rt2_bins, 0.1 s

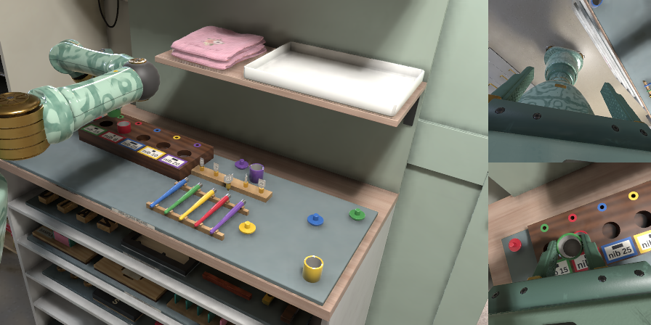R 604 -334 1004, 39 -43 -81, -73 -68 1, 39. L 349 -1 1213, 0 0 -100, 0 -100 0, 110. Base. Camera -735 -529 1609, 84 -13 -52, -12 -99 5

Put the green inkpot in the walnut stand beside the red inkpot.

0 138 135 121 128 130 136 187 128 128 128 128 128 128 0 128 128 128
